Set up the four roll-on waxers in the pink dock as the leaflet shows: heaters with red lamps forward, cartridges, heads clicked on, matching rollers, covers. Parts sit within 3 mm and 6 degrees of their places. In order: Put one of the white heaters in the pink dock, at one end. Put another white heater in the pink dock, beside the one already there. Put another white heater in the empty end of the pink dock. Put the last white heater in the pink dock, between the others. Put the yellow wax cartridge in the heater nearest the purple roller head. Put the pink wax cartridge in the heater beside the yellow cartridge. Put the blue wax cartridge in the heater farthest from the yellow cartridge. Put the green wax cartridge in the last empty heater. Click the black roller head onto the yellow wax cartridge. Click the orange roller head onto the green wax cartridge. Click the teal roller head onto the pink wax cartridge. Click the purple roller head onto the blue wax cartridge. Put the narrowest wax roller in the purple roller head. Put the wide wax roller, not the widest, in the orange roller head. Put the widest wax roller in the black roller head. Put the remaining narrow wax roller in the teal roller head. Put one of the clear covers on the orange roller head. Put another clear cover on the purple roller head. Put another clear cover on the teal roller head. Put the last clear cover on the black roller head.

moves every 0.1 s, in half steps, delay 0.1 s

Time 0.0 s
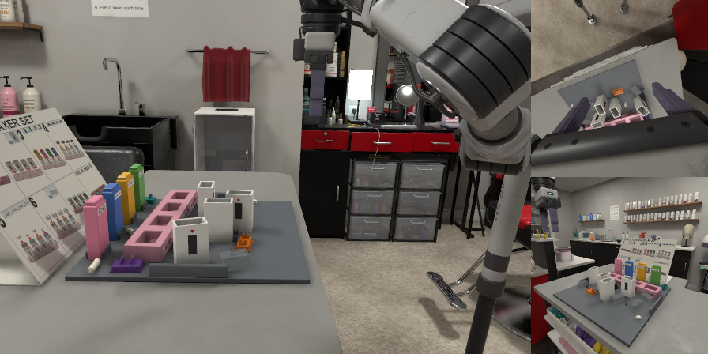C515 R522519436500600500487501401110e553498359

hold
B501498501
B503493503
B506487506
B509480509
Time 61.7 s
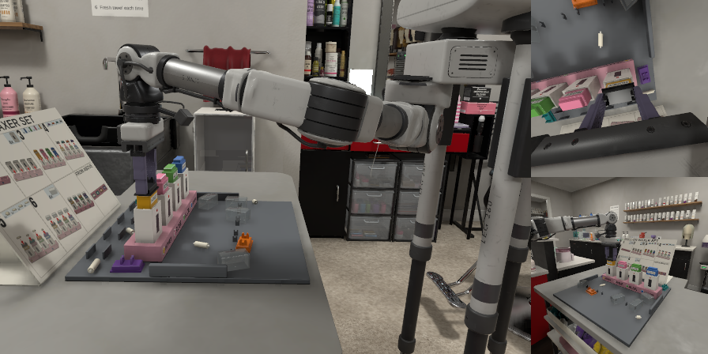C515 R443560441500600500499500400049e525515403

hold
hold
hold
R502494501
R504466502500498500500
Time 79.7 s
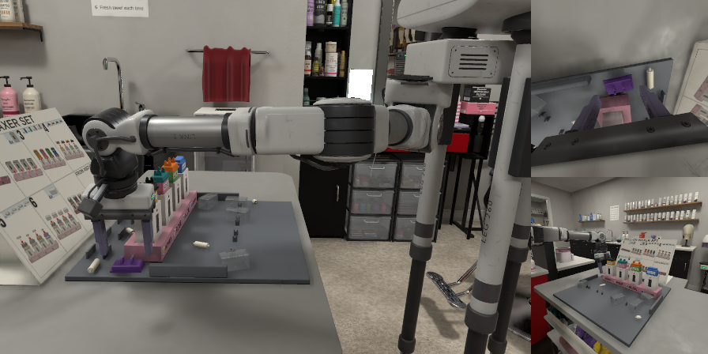C515 R438586423499598519400500492068e528522399

R500516500
R502510501500500500500
R500504500
hold
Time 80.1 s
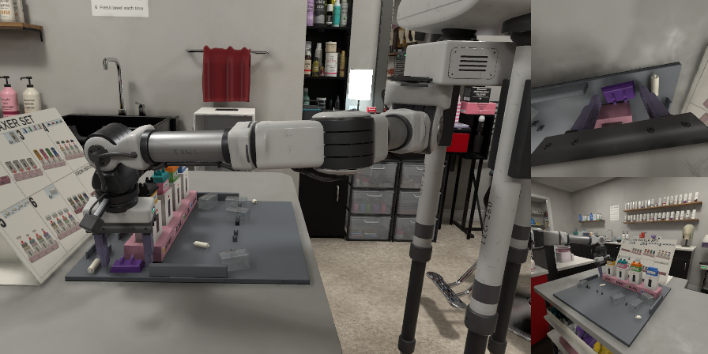C515 R438591423499598520400500492062e528525399

hold
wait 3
R500484500
R500462500
R500426500
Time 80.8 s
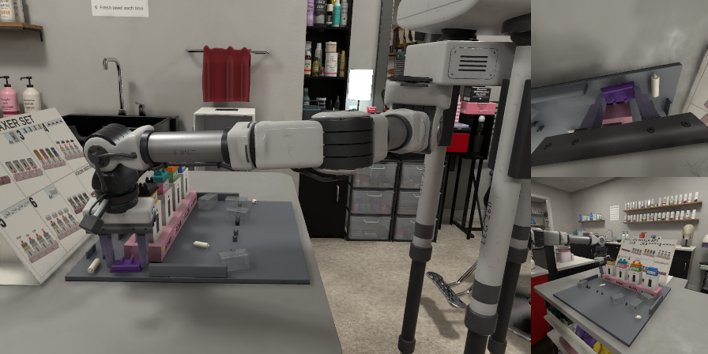C515 R438591423499598520400500492049e528525399

R502398501
R500378500
R500372504
R501376518501510498500
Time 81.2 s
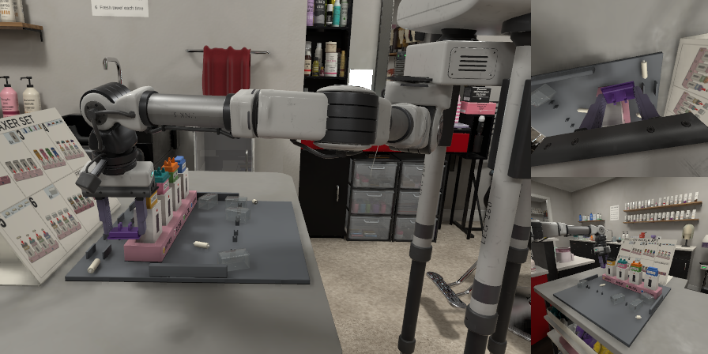C515 R438572423499598519400500492049e529515400

R503386537500522500500
R507414570500538500500
R511444600500554500500
R513474619498566499500
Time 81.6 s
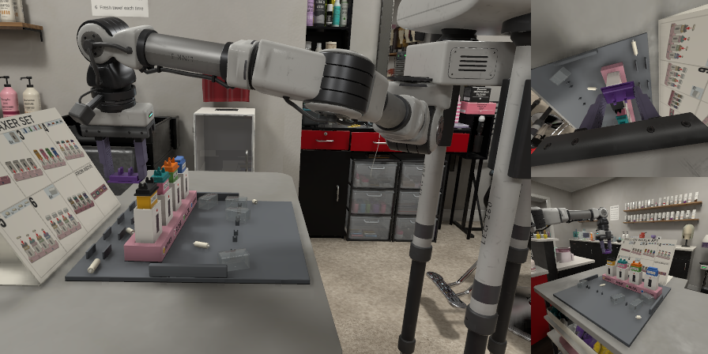C515 R438548431501598520400500506049e526505405

R513492628500572500500
R514500630501572498500
R515502628501572498500
R513500628500572500500
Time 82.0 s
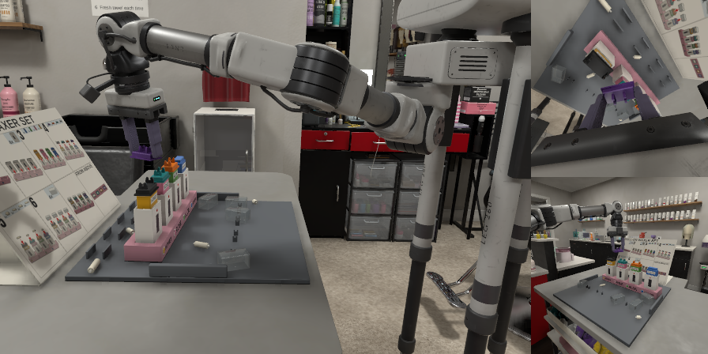C515 R440545456511598516415501553049e517503414

R513502628502572501500
R513508629502572501500
R512518627502572501500
R511532622500568500500
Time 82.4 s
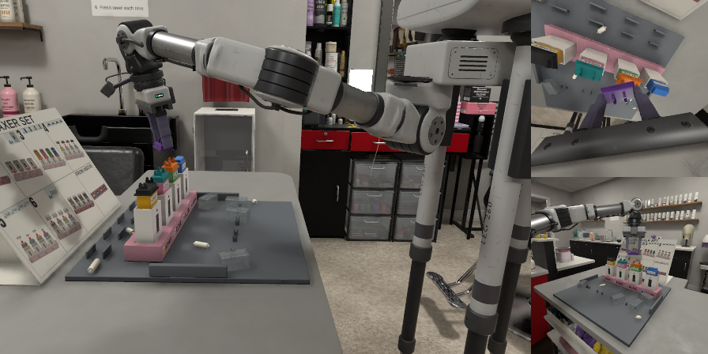C515 R443546483518598509452500588049e507504428

R510542611500562500500
R508538583500548500500e477502560
R504526553502530501500e486494540
R502510525502514501500
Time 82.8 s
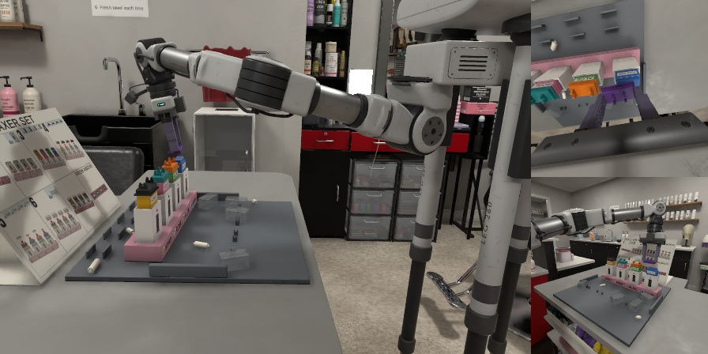C515 R444553505521598501495501600049e498507443

hold
hold
hold
R502508501
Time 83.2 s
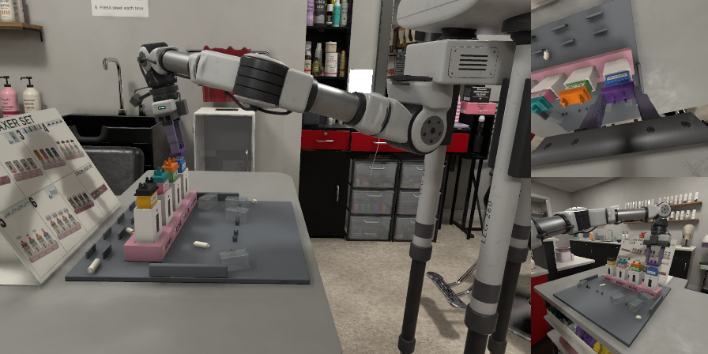C515 R445554508520598500501500600049e498506446

R502516501500502500500
R500522500
R500522500
R500522500
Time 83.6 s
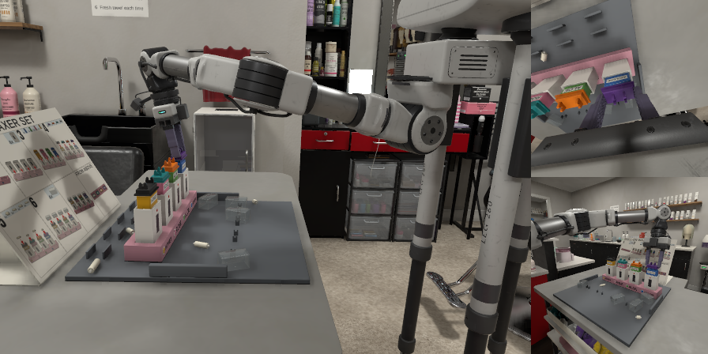C515 R445558508520598500502500600049e497507445

R500524500
R500522500
hold
hold
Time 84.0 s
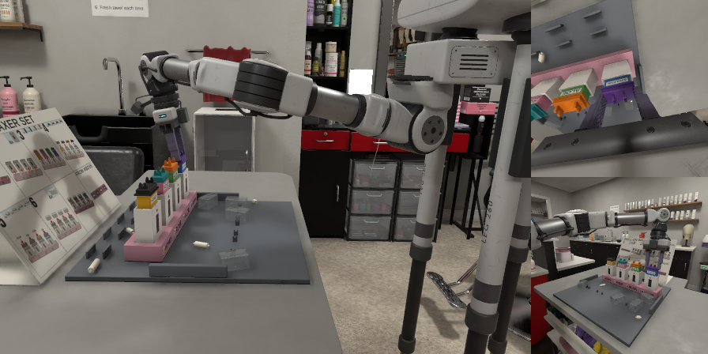C515 R445559508520598500502500600049e497509445

R500504500
R500492500
R500478500
R500466500
R500474500
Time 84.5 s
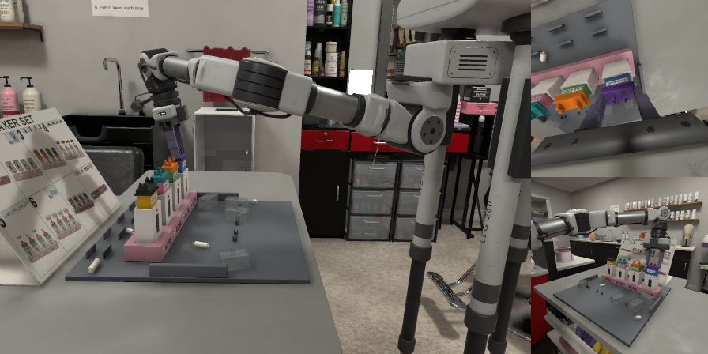C515 R445557508520598500502500600049e497508445

R500490500
R500498500
hold
hold
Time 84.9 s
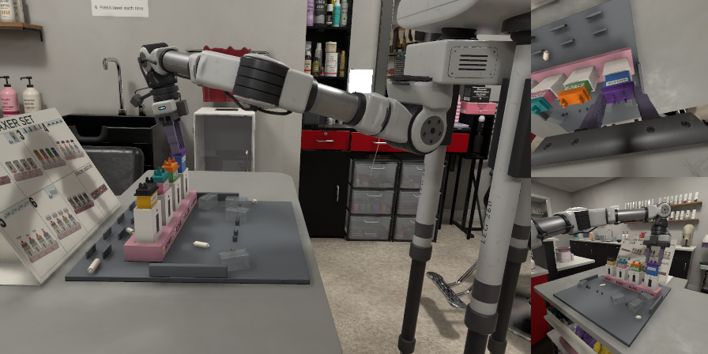C515 R445555508520598500502500600049e498506446

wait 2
R500514500
R500526500
R500528500
R500518500500500500514
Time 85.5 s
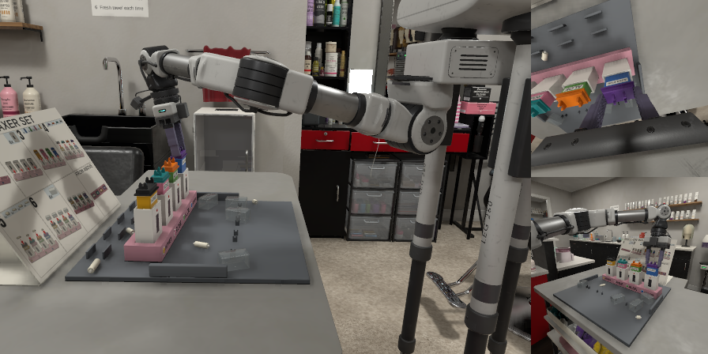C515 R445557508520598500502500600049e497507445

R500506500500500500511
hold
hold
hold
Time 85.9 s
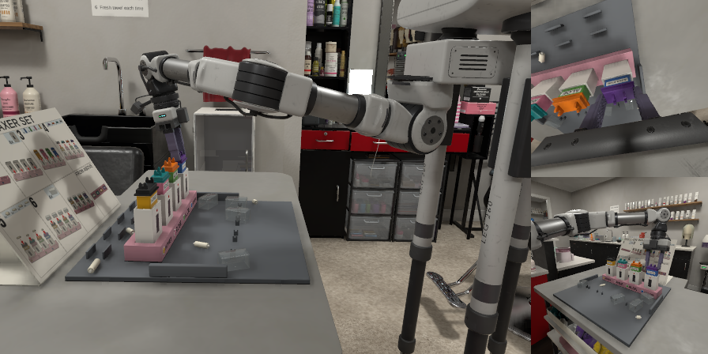C515 R445559508520598500502500600049e497508445

hold
R502494501
R514460502499508497500
R532426506498518495500
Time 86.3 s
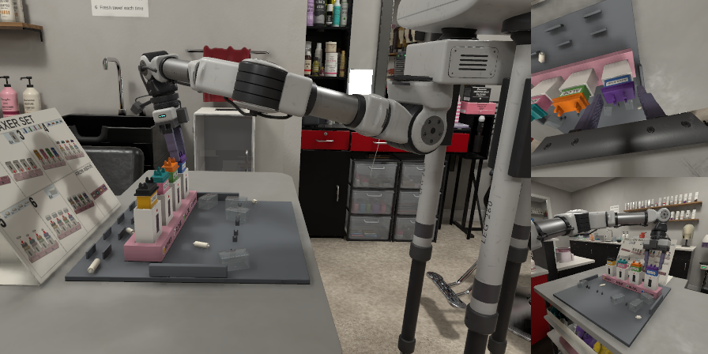C515 R445559508521598500502500600060e497508445

R562438513498534490500
R587476516497546483464e504484502
R602510517494556480500e503486504
R609528518490560478500e504478511
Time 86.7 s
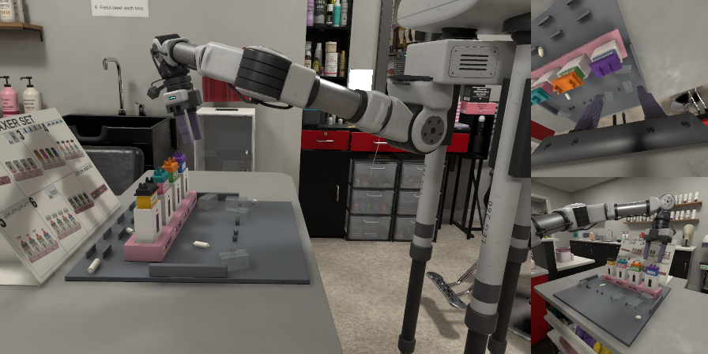C515 R456549511526596494523500597060e499503446

R612554519488562479500e496496518
R611578518487562481500e486520525
R604596518486560482500e486516535
R594600515485556484500e485512546
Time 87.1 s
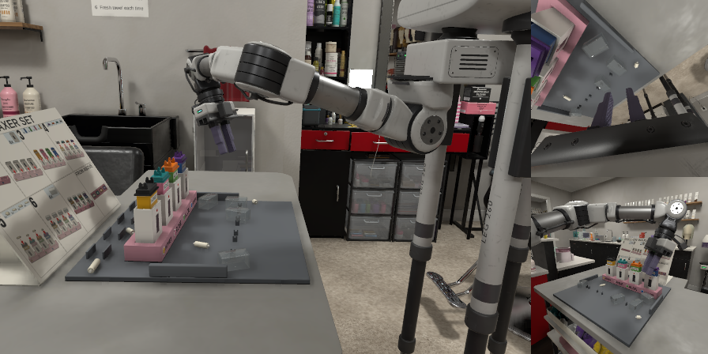C515 R478558515533591474562501579024e498502449

R572596511490542489500e484524543
R547590509493526492500
R521568503497512496500
R508544502
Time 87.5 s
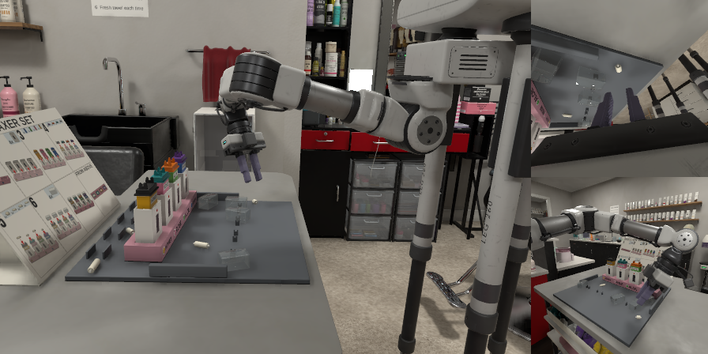C515 R494578518529585457583500556024e495507457

R500520500
hold
hold
hold
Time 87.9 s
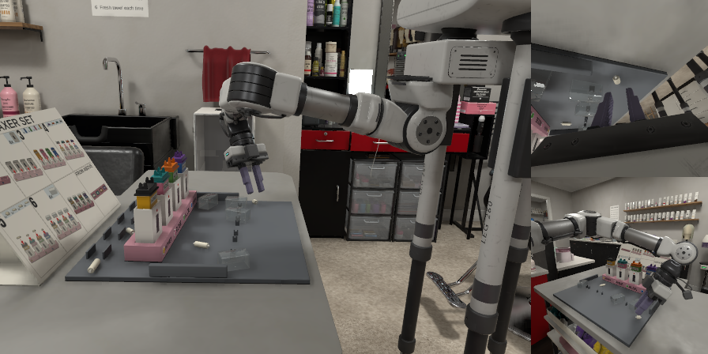C515 R495584518529585456584500554024e494510458

R499514502
R501530503
R501534503
R500528500500500500476
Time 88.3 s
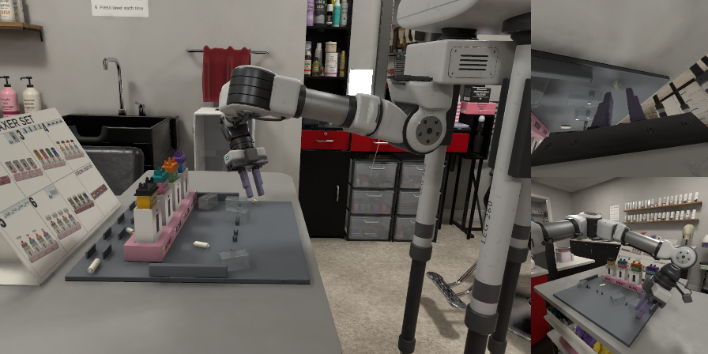C515 R495588518529585456584500554024e493512458

R500516500
R500508500
hold
hold
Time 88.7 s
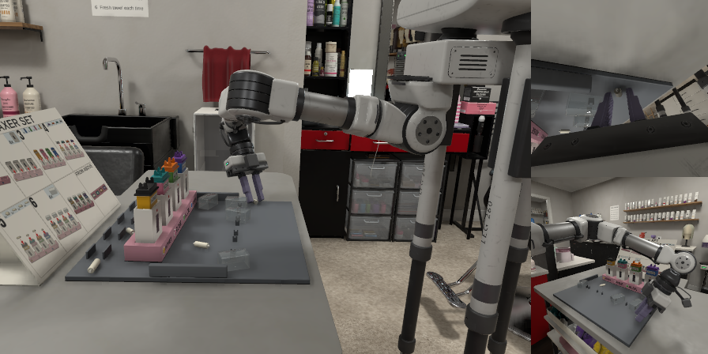C515 R495591518529585456584500554021e493514459

hold
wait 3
R500488500
R498472499
R486448496499504502500
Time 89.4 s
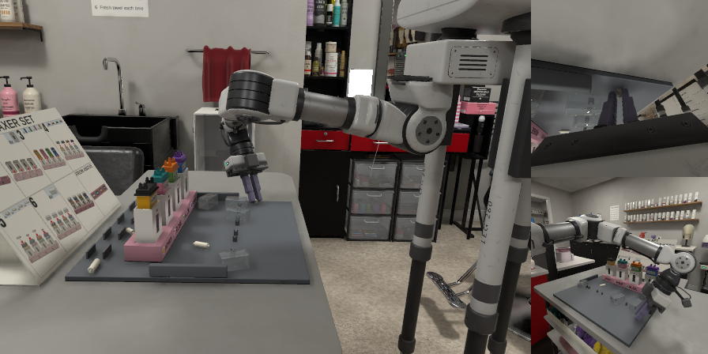C515 R495590518529585456584500554011e493514459

R468428492500510500500
R440412487500520500500
R415408483500528500500e516440508
R399406480500534500500e519430516
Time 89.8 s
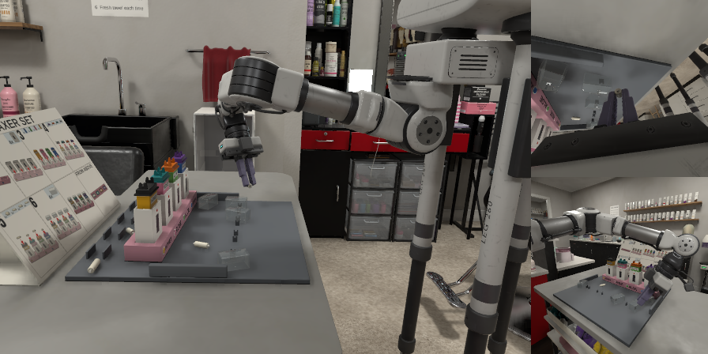C515 R488576517525585454588500548011e495506458

R391406478499538502500e518440517
R387412478499538502500
R387424476499538502500
R393450479500536500500
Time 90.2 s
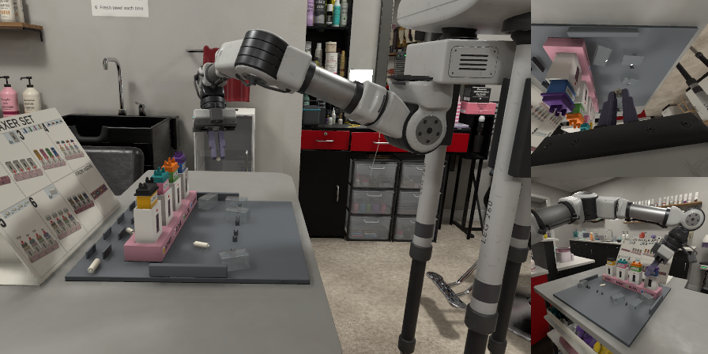C515 R466557512513585450597500525011e498495461

R403476481499534502500
R425496485499526502500
R450504490499518502500
R475506497
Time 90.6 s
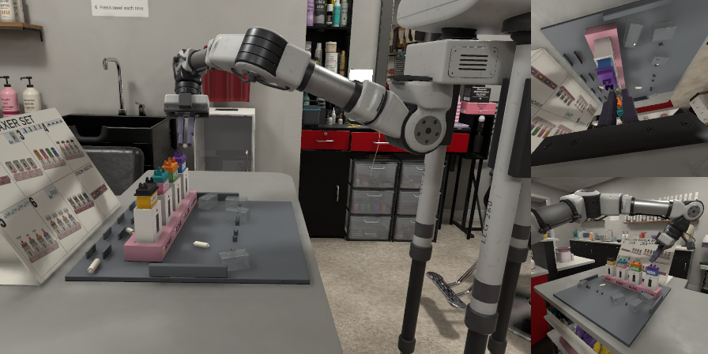C515 R447550508502585448600499503011e498494464

hold
hold
hold
R501508498500502500500
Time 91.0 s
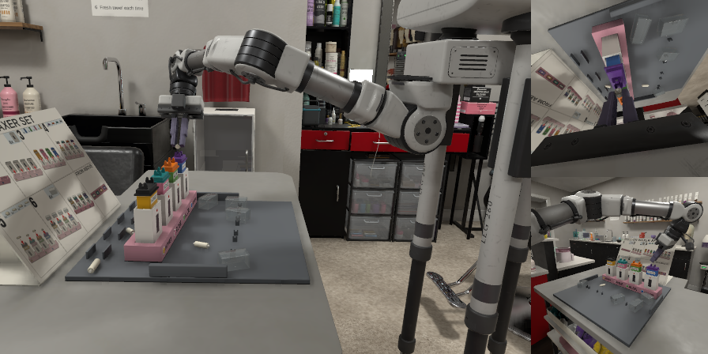C515 R444551507499585447600500499011e497495464

R501516498498502499500
R500518500
R499518502
R500514500
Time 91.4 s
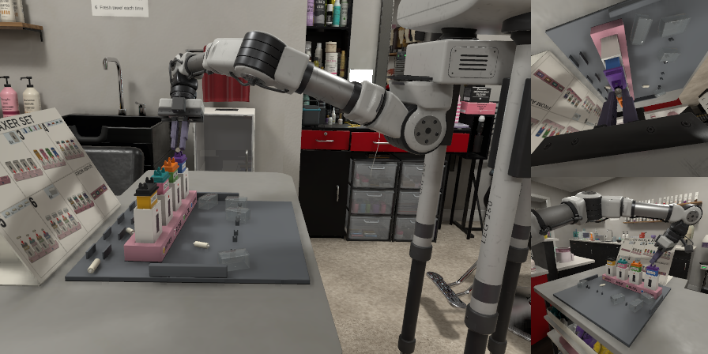C515 R444553507499585447600500498011e497496464

R500510500500500500514
R500504500500500500511
R500502500
hold
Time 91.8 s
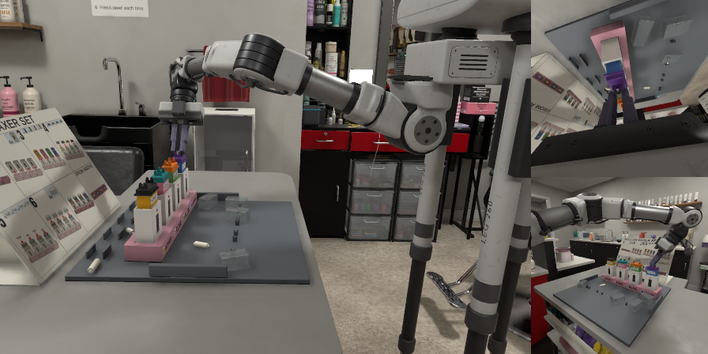C515 R444555507499585447600500498011e497497464

hold
R500502500
hold
hold
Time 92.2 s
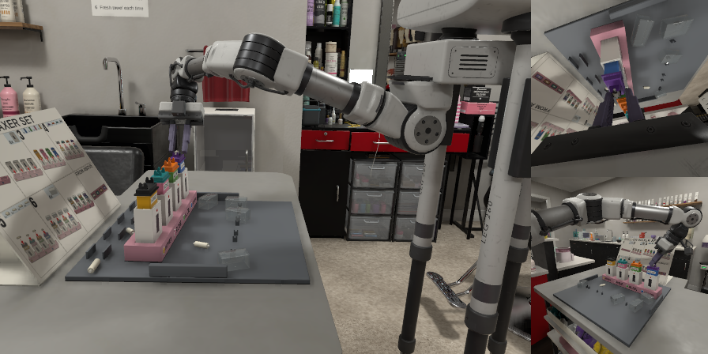C515 R444555507499585447600500498022e497497464

hold
R501482498502498501500
R504462491504494500508
R512450475511484501500
R520456456520474500500
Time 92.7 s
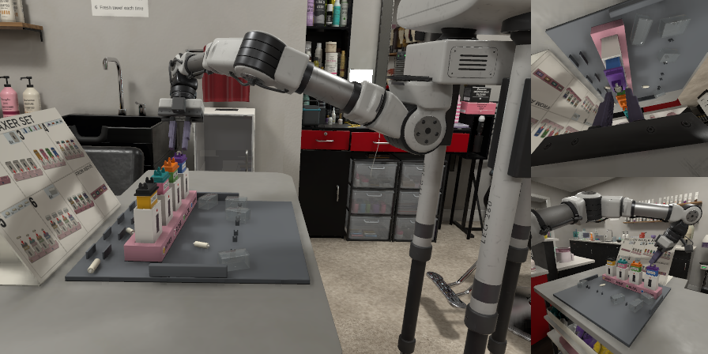C515 R444551506500585448600500500022e498495463

R530474437527462504500
R535492424533454504500
R536512418536450508500
R533528419535448510500
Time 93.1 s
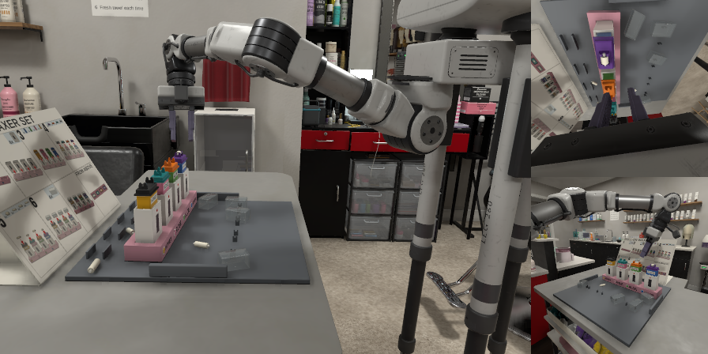C515 R450546495508593465597501524030e503491446

R532550418533448513500
R532568418532448517500e572548364
R530580417530450521500e581572363
R528584416529450522500e593574376
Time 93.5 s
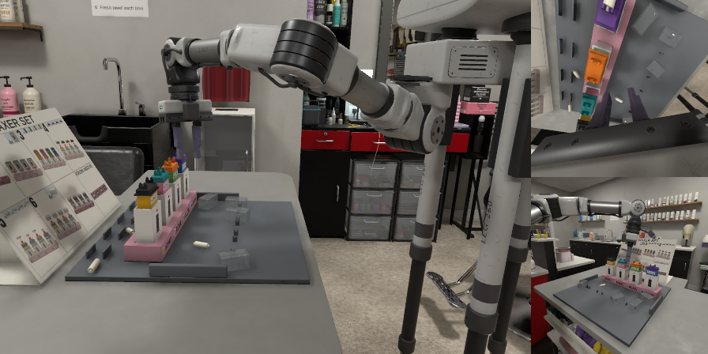C515 R457555478506599491582501557030e517496418

R526584415528450526500e607568389
R525584412525450527500e618560403
R524580416520452527500e619556419
R523574422516454527500
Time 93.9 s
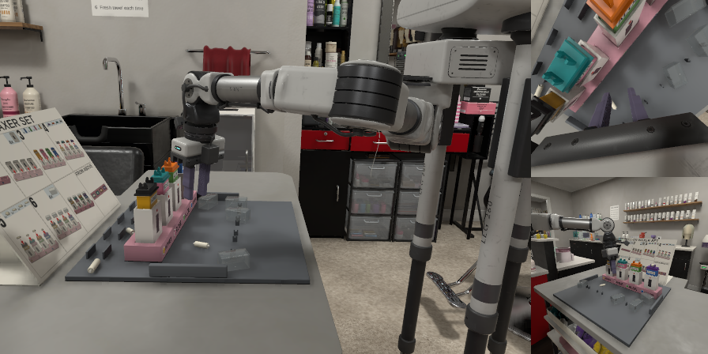C515 R463572461487599509557500582030e538510395

R518554442510466520500
R511534461507478514500
R504516482
hold
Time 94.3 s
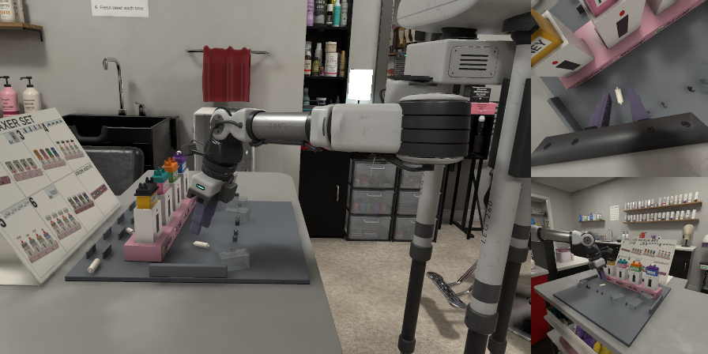C515 R467584448469594512534499594030e556519386

R500500500500500500500
hold
R500502500
R500516500
R499528502
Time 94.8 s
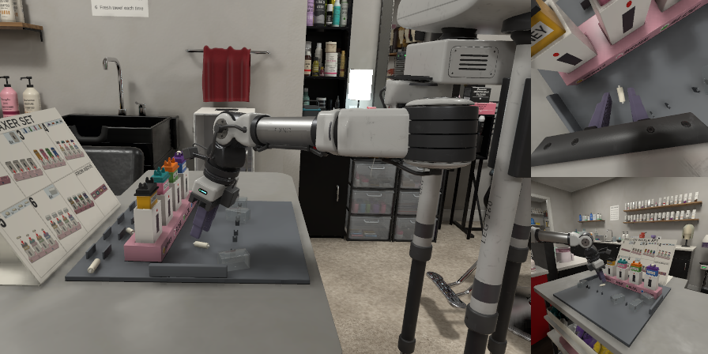C515 R467585448468594512533499594030e557519386

R499532502
R500528500500500500470
R500516500
R500508500
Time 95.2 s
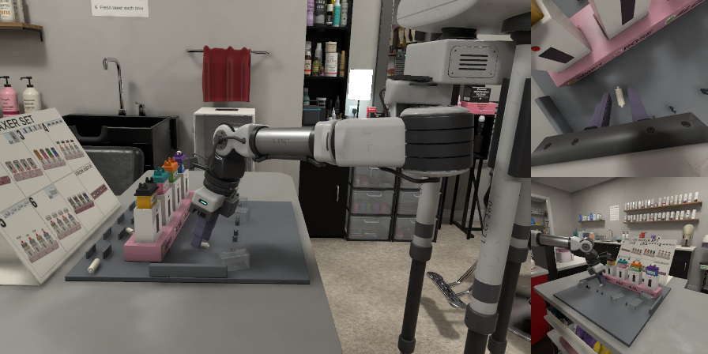C515 R467590448468594512533499594030e557522386

hold
hold
hold
hold
R499488502500504500500
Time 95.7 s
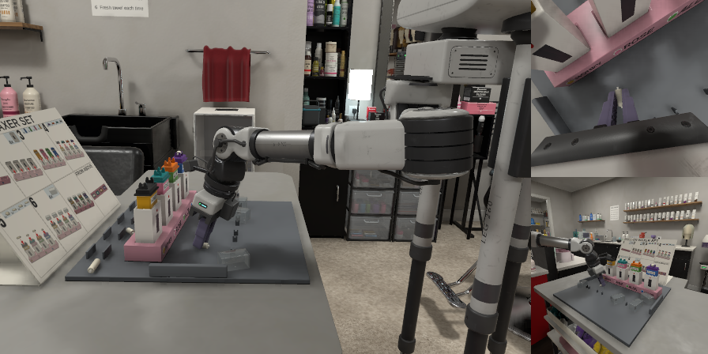C515 R467591448468594512533499594011e557523386

R497472507500508500500
R486444525500520500500
R475422544500536500500
R462406562500554500500
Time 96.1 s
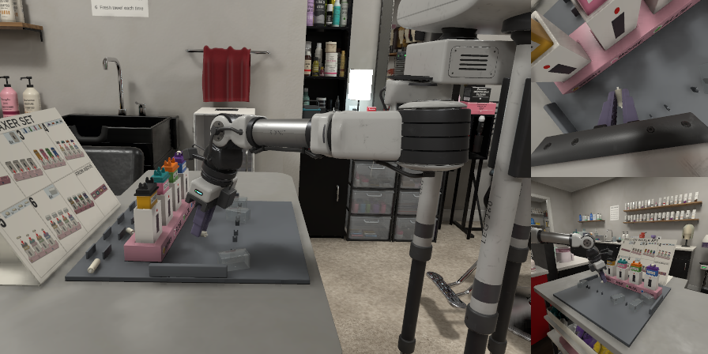C515 R465583451470594515542499591011e555520386

R456402575500566500500
R454400580500572500500
R456400581500572500500
R457402579500572500500
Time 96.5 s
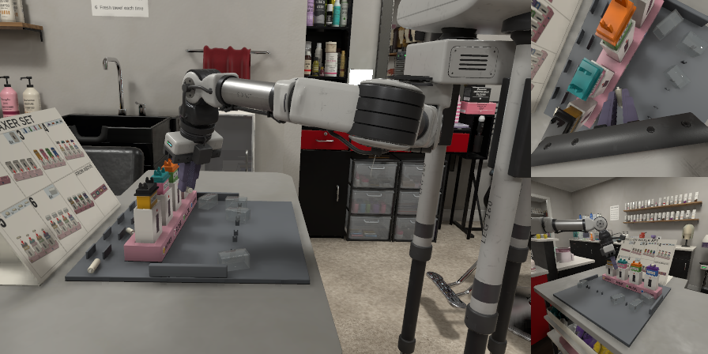C515 R456563466480594527578499562011e541515393

R457412579500570500500
R456444575502568501500
R462480568502564501500
R470512550500548500500
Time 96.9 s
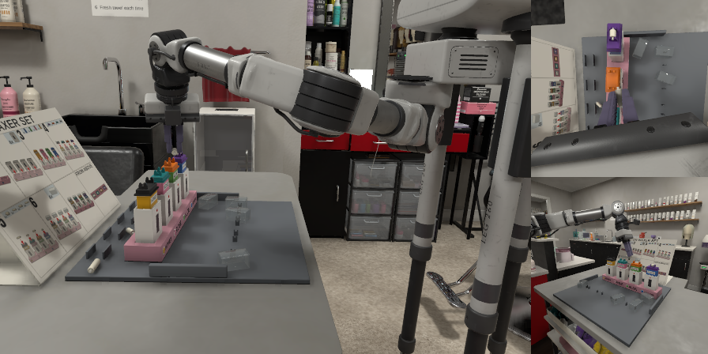C515 R447548481495594534598499517011e522511406

R481522531499530502500
R491518514499514502500
hold
hold
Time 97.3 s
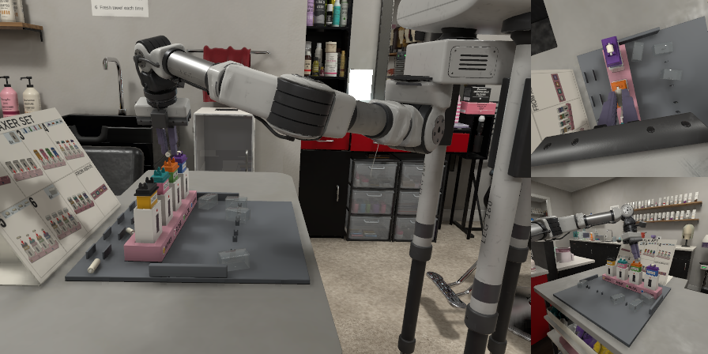C515 R444552487502594534600499498011e514514414

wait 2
R500508500
R500518500
R500522500
R500518500
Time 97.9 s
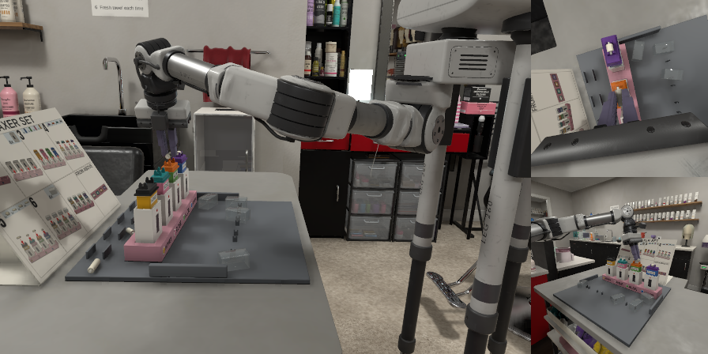C515 R444553487501594534600499498011e514515414

R500514500
R500510500502500501515
R500504500502498501511
hold
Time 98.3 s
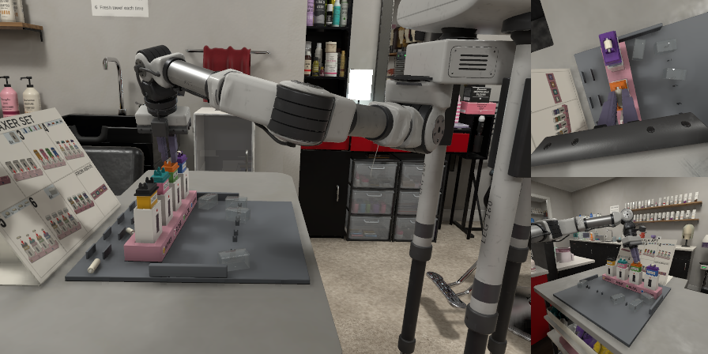C515 R444556487501594534600499498011e514517413

hold
hold
hold
hold
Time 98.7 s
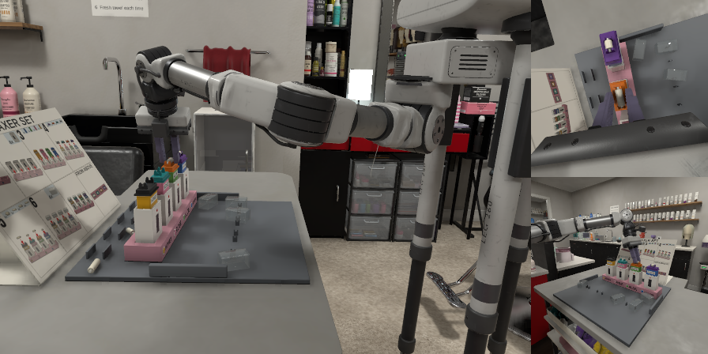C515 R444556487501594534600500499022e514517413

hold
R499476497
R496456489498500499508
R489462471496500500500
R483486450491498500500
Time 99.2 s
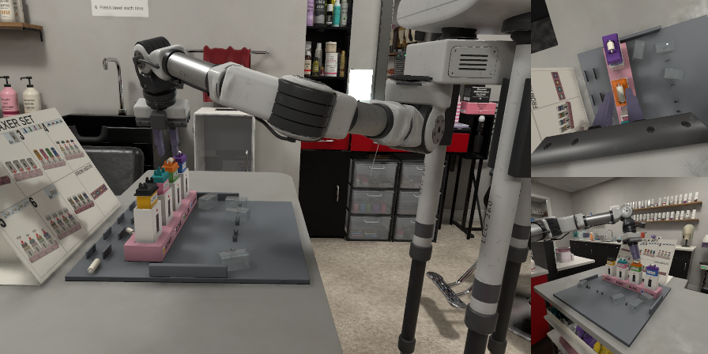C515 R443551486501594534600499499022e514515413

R473500426488496501500
R469502411487496500500
R466500403485496500500
R465502400483496499500
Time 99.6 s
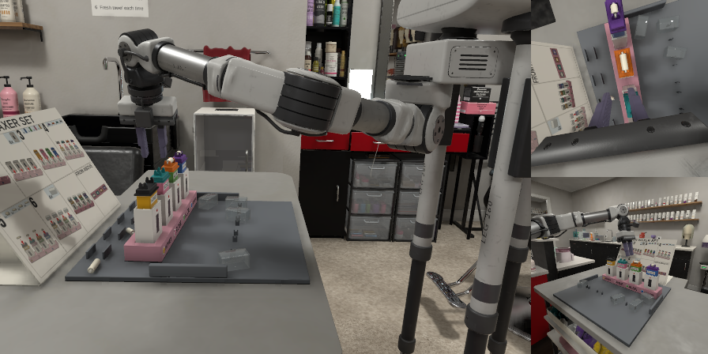C515 R438550470500597526600499501030e516512412

R464514402483494499500
R464530402484494501500
R466556403484496501500
R467578401484496501500
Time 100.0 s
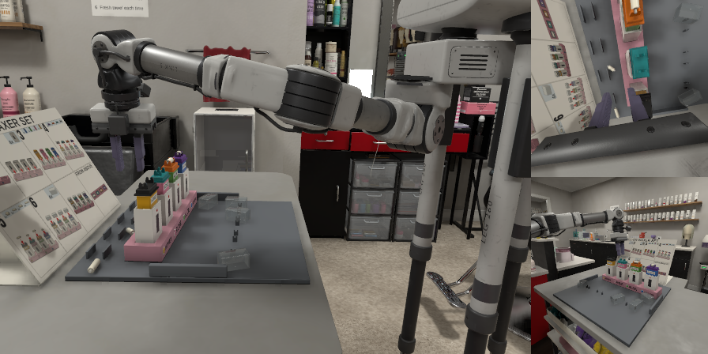C515 R431554449500599515600499505030e516511412

R467594401485496500500
R466598403485494500500
R470598418487496500500
R478590434488496501500
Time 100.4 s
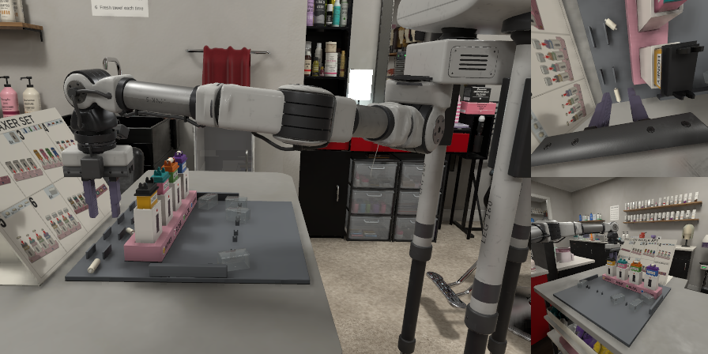C515 R425573429501600504600499508030e515518412

R485568460493498501500
R492544483
R497520496497500501500
hold
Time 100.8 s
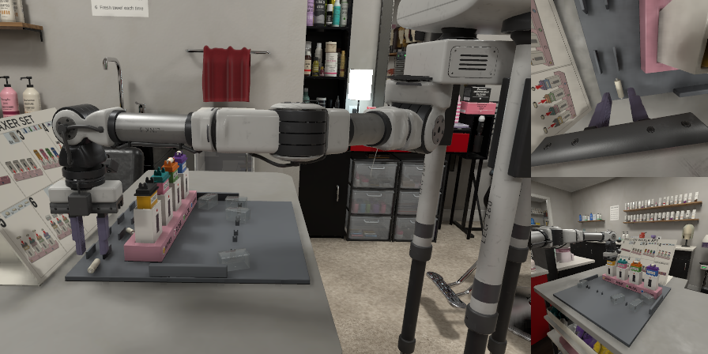C515 R423586422501600500600499509030e513524413

hold
R500500500
R500502500
R500514500
R500528500
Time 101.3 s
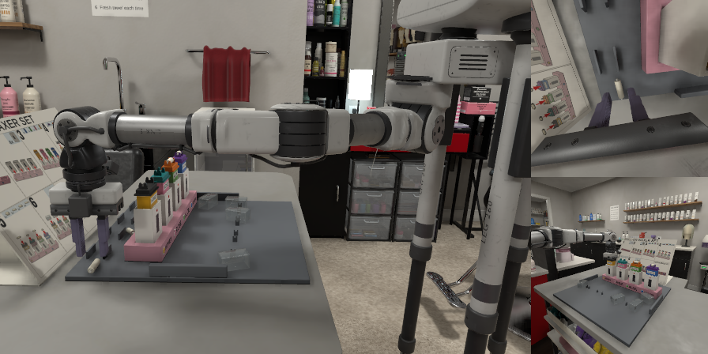C515 R423586422500600500600500509030e513524413

R500534500
R500528500500500500470
R500516500
R500508500
